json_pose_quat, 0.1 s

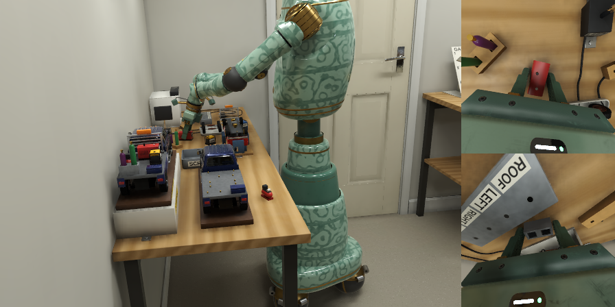R 556 -297 818, 34 -8 -94, 23 97 0, 58. L 540 -11 822, 35 -3 -94, -12 -99 -1, 37. Base. Camera 201 1775 1348, 8 -94 -33, -100 -6 -6
{"right": {"position": [0.556, -0.297, 0.818], "rotation": [0.174, 0.112, 0.978, -0.020], "gripper": 0.058}, "left": {"position": [0.540, -0.011, 0.822], "rotation": [0.005, 0.982, -0.062, 0.176], "gripper": 0.037}, "base": [0.000, 0.000, 0.000]}

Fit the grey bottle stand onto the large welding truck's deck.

{"right": {"position": [0.556, -0.297, 0.817]}, "left": {"rotation": [0.007, 0.982, -0.062, 0.178]}}
